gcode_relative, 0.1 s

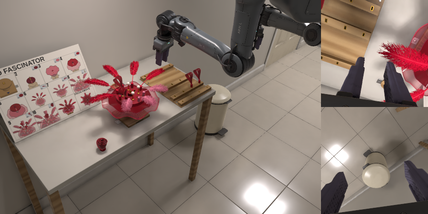R 509 -126 962, 0 0 -100, 0 100 0, 94. L 342 428 1015, 11 2 -99, -64 77 -6, 34. Base. Camera -804 737 1703, 75 -21 -63, -23 -97 5

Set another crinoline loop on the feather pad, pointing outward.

T2 G91 G1 X8.5 Y-24.1 Z-2.5 A-0.2 B-0.3 C-1.4 S33.9
